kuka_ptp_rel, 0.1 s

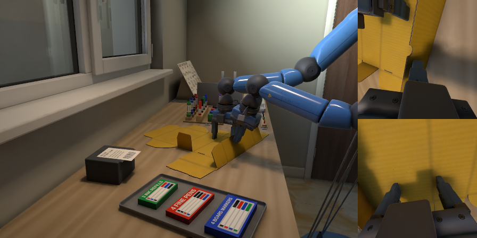R joints -28 35 49 0 -83 -58, 563 43 15, 0 0 -100, 100 -8 0, 77. L joints -5 -5 111 7 -88 -91, 464 154 65, 30 -15 -94, -94 8 -32, 0. Torso joints 663. Base. Camera 139 1096 414, 51 -82 -27, -85 -53 1

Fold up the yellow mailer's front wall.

R: PTP_REL {A1 -0.04, A2 -0.19, A3 0.41, A4 -0.03, A5 -0.18, A6 0.05}
R: GRIP(78.0)
L: PTP_REL {A1 0.09, A2 -1.11, A3 0.76, A4 -0.10, A5 0.96, A6 0.08}
